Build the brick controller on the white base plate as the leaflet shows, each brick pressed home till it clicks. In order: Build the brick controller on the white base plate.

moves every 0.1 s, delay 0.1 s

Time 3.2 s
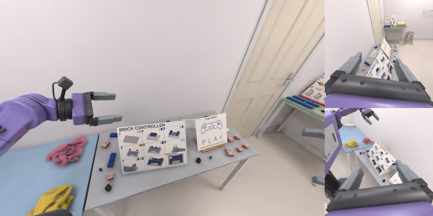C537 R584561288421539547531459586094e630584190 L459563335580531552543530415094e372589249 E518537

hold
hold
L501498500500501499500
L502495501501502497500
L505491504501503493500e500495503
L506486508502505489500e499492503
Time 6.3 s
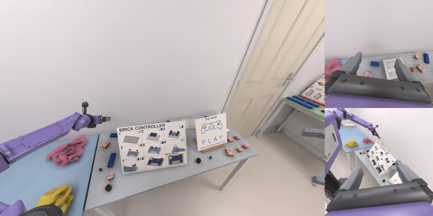C537 R584561288421539547531459586094e630583190 L399629391501562579600500499094e374577269 E518537

L501530508
L500540511
L500549514
L500554515
L501556515
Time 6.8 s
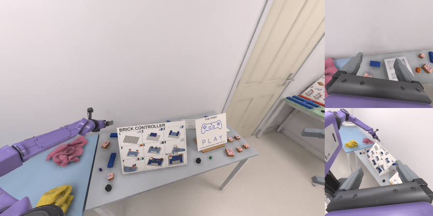C537 R584561288421539547531459586094e630583190 L399644395501562579600500499090e375580275 E518537

L500556515
L501553514
L500549513
L500541510
L500531508
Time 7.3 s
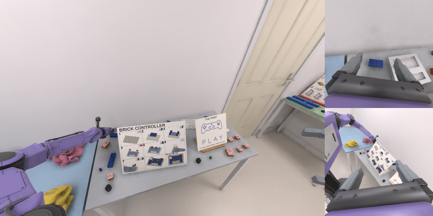C537 R584561288421539547531459586094e630583190 L399667402502562579600500498090e382588288 E518537

L500518504
L500507502
hold
hold
hold
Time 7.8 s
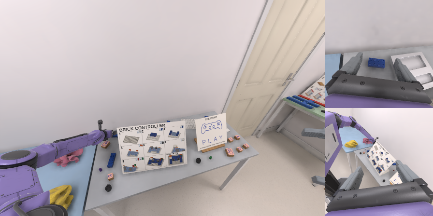C537 R584561288421539547531459586094e630583190 L399673403501562579600500499090e385592292 E518537

L500505503501499501490
L499511507
L499519511501498501500
R500500500 L499523513500497500500
L500526510
L500525507
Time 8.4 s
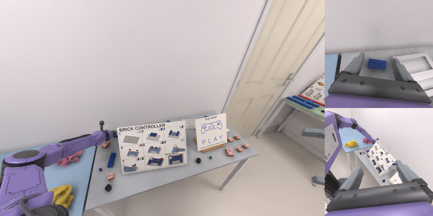C537 R584561288421539547531459586094e630583190 L399679406499561579600501501080e388597295 E518537

L500521503
L500515501
L500509499
hold
hold
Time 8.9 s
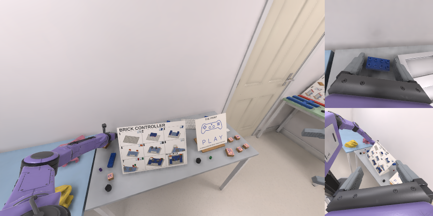C537 R584561288421539547531459586094e630583190 L399687408498561579600500502080e393603298 E518537

hold
L500500500500500500460
L500500500500500500460
L500500500500500500460
L500500500500500500490
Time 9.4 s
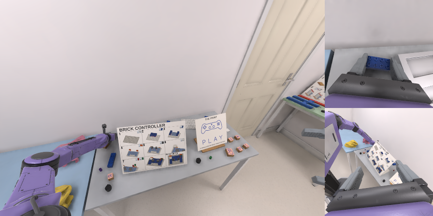C537 R584561288421539547531459586094e630583190 L399688408498561579600501502062e393604298 E518537

L500498500500500500490
L500489500500500500490
L500478499
L500463492500501500500
L500453483500502500500
L500445478
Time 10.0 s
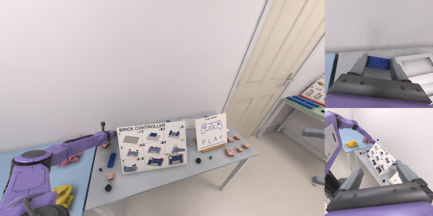C537 R584561288421539547531459586094e630583190 L399679407498561579600501501062e390598296 E518537

L500441477500502499500
L500438479
L500437481
L500436482
L501436482
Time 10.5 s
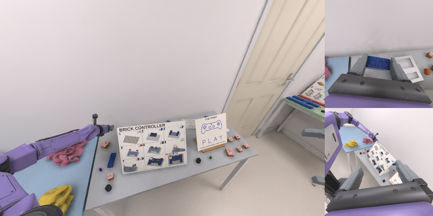C537 R584561288421539547531459586094e630583190 L399653398500561579600500500062e379584283 E518537

Re501500500 L506437480499502500500e488484468
L513440479499504500500
L526447476500507500500
L537454474500510500500
L547461471500512500500
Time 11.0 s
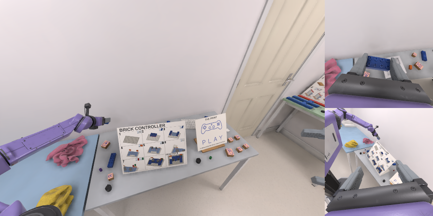C537 R584561288421539547531459586094e630584190 L404628388504561579600500495062e374578269 E518537

L552467471500513500500
L556472471500514500500
L558477471500515500500e500494495
L561482471500516500500
L563489472500517500500
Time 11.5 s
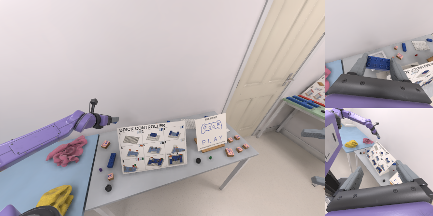C537 R584561288421539547531459586094e630584190 L427615376520561577597500475062e372576263 E518537

L565494473500518500500
L565497474500518500500
L565499474500518500500
L565500473500518500500
L564500473500517499500
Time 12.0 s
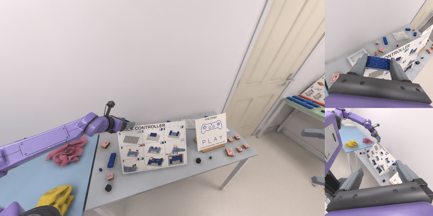C537 R584561288421539547531459586094e630584190 L456612364539561569587501451062e373577268 E518537

L564499473500517499500
L564499473500517499500
L564499473500518500500
L564500472500518500500
L564499472500518500500e525511541
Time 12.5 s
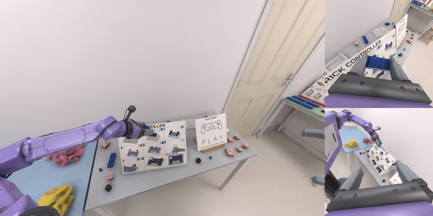C537 R584561288421539547531459586094e630584190 L484612353555561556571500430062e378580282 E518537

L563499472500517500500
L563499472500517499500
L563499472500517499500
L562499473500518499500
L560499473500517500500
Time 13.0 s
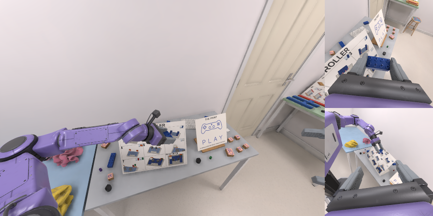C537 R584561288421539547531459586094e630584190 L512612341568561540551500414062e391584301 E518537

L557500475500516500500e544508533
L547500478500513500500e537509525
L536500483500510500500e530505518
L520498490500506499500e517502509
hold
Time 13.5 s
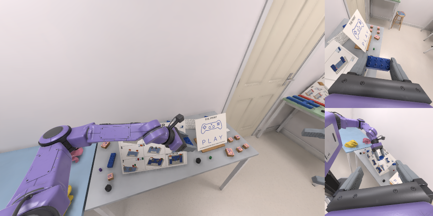C537 R584561288421539547531459586094e630584190 L533612332575562525532500405062e408587314 E518537

L501499499
hold
hold
hold
B505500494
B514500484
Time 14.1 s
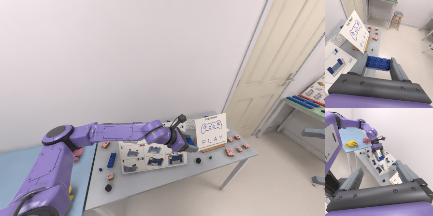C537 R584561288421539547531459586094e630584190 L535612331576561524530500405062e410587315 E518537

B525499470
B535499458
R504502504 B545498448
L503502502 B553497440
R502501500 B560496430
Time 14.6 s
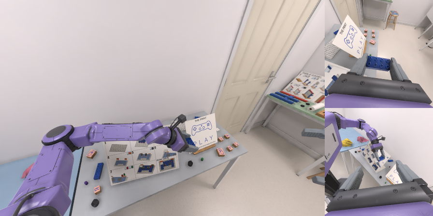C537 R584561288421539547531459586094e630584191 L535611331576561524530500405062e410587316 E518537

B565496424
L502500500 B569495420
B571494417
B573494415
B572494418
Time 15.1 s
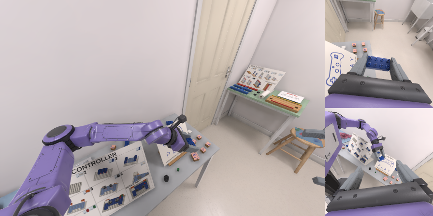C537 R584561287421539547531459586094e630584190 L535612331576561524530500405062e410587315 E518537

B570495421
B565495425
R500499498 B560496431
B553496438
B545497449
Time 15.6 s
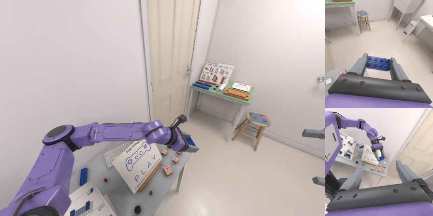C537 R584561287421539547531459586094e630584189 L535612331576561524530500405062e410587315 E518537

R499499498 B536498460
B526499472
L497498498 B515499484
R497499498 B506499494
L497498498 B502499504
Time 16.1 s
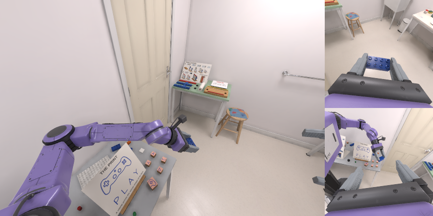C537 R584561287421539547531459586094e629584189 L535612331575561524530500405062e409587314 E518537

L498499498 B503499513
B507499524
R500501504 B510499534
B513500545
L498501502 B515500555
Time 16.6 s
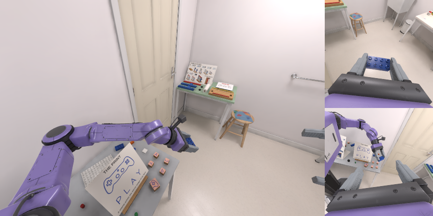C537 R584561288421539547531459586094e630584191 L535611331576561524530500405062e409587316 E518537

R498499500 B518500563
B519500570
B521501577
L500500501 B523501584
R499500501 B524501588
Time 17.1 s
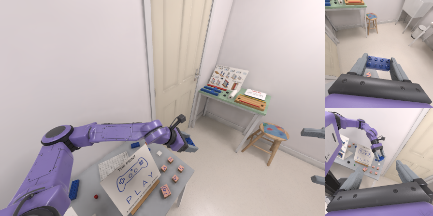C537 R584561288421539547531459586094e630584191 L534612331576561524530500405062e409587315 E518537

B525502592
B526502596
R498499500 B526502597
L499500500 B526502596
L499500500 B526503595
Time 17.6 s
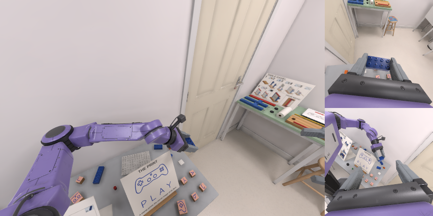C537 R584561288421539547531459586094e630583191 L534612331576561524530500405062e409587315 E518537

B526503592
B524502589
B523502582
B522502577
B520502571
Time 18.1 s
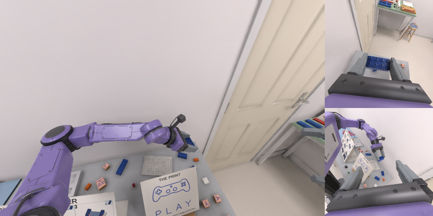C537 R584561288421539547531459586094e630583190 L534612331576561524530500405062e409587314 E518537

R500500499 B518502563
B515502554
L500499499 B513501544
L501499498 B510501534
B508501525
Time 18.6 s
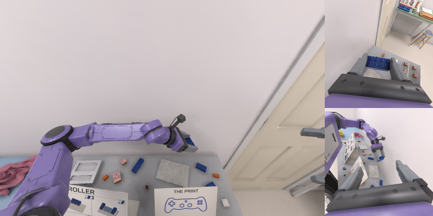C537 R584561288421539547531459586094e630583190 L534612331576561524530500405062e409587314 E518537

R501500498 B505501516
R501500498 L501500499
hold
hold
hold
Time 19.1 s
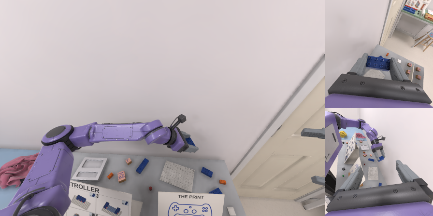C537 R584561288421539547531459586094e630584190 L535612331576561524530500405062e410587315 E518537

hold
R500500501 L500500501
hold
hold
B500500500
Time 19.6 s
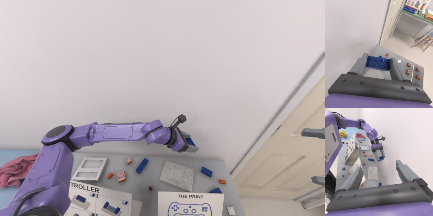C537 R584561288421539547531459586094e630584190 L535612331576561524530500405062e410587315 E518537

E496510
E487535
E475567
E466591
E464597
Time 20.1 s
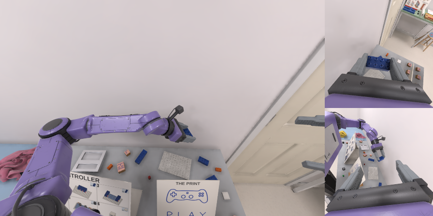C543 R581559292419539544528459587094e631581196 L531609333575561527534500406062e406585312 E516543

E471579
hold
hold
hold
hold
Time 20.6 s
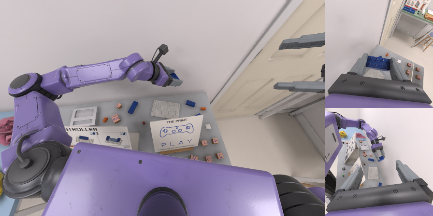C564 R572552307414539532515459590094e635575219 L516603341570561537547500412062e396578304 E508564

hold
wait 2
L499510500500503500500
L498522500500507500500
L497539501500512500500
L496550501500515500500
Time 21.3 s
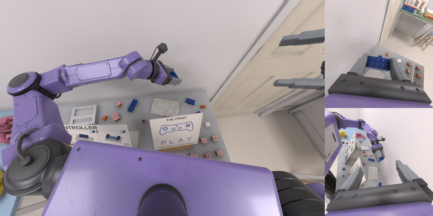C564 R572552307414539532515459590094e635575220 L515605341571561535544500410062e395579303 E508564

L496559501500518500500
L495563501500519500500e502521496
L495565501500520500500e507525498
L495566501500520500500e510528499
L495566501500521500500e514530500
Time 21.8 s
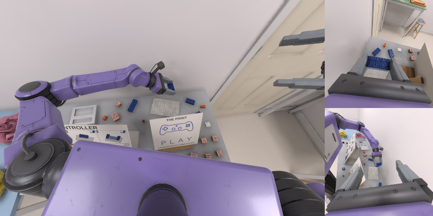C564 R572552307414539532515459590094e635575220 L514630342578561515519500402062e394587300 E508564

L494565501501520500500
L494562501501519500500
L495558500501516501500
L497548500500512501500
L498536499
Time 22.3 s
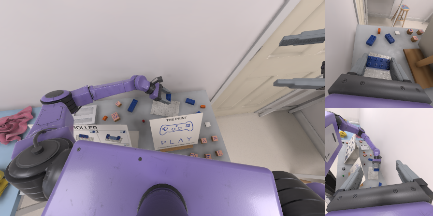C564 R572552307414539532515459590094e635575220 L512658342579561492490500400062e402600301 E508564

L499520500
L499509500501501500500
hold
hold
hold
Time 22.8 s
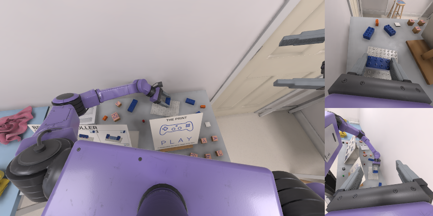C564 R572552307414539532515459590094e635575220 L511668342578562488484500401062e406605301 E508564

L505500498500499500500
L510501497
L514505496500499499500
L514509496
L510513497
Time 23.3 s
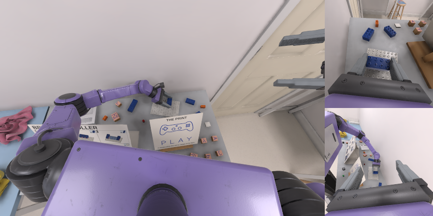C564 R572552307414539532515459590094e635575220 L514669341578561488485500401062e407605302 E508564

L505514498
L501513500
L499512500
L499510500
L500507499
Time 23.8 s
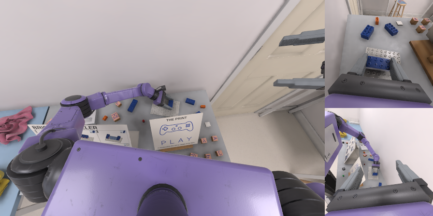C564 R572552307414539532515459590094e635575220 L516675341578561488485500401062e411608301 E508564

L500504500
hold
hold
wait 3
L499501501
L498501501
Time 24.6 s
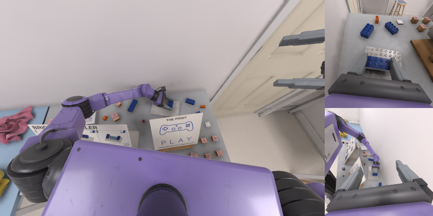C564 R572552307414539532515459590094e635575220 L516676341579561488485500401062e411609301 E508564

hold
L499503500
L499506499500499501500
L499509498500499502500
L499512498
